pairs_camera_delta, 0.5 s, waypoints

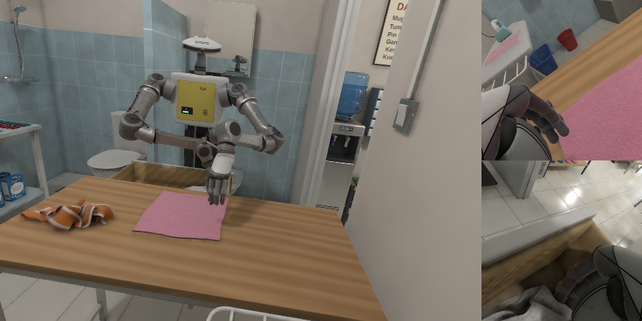R -146 151 1321, -30 91 27, 91 20 35, 24, tips 15 30 134, 25 70 135, 6 70 135, -11 70 131. L -86 121 876, -10 94 34, 7 -33 94, 52, tips 13 -17 134, 25 -85 135, 7 -85 136, -11 -85 131. Base. Camera 1322, 10 -94 -34

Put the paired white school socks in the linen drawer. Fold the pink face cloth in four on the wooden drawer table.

R: position x=-4 y=-54 z=-30 rotation rx=+2.1 ry=+7.7 rz=-8.0 grip=+9 thumb thumb_x=+0 thumb_y=-4 thumb_z=+0 index index_x=+0 index_y=+4 index_z=+0 middle middle_x=+0 middle_y=+5 middle_z=+0 ring ring_x=+0 ring_y=+5 ring_z=+0 | L: position x=+1 y=+0 z=+0 grip=+1 thumb thumb_x=+0 thumb_y=+0 thumb_z=+0 index index_x=+0 index_y=+1 index_z=+0 middle middle_x=+0 middle_y=+2 middle_z=+0 ring ring_x=+0 ring_y=+1 ring_z=+0 | base forward=+0 left=+0 turn_left=+0.0
